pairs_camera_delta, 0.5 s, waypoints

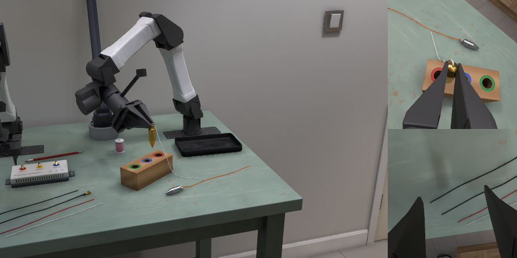R -475 83 1112, 1 92 40, 95 -13 28, 75. L -123 -15 1277, 64 71 -28, -61 26 -75, 12. Camera 590, 0 -93 -36

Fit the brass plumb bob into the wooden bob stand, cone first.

L: position x=+18 y=+23 z=+6 rotation rx=-0.8 ry=-0.2 rz=-0.2 grip=-5
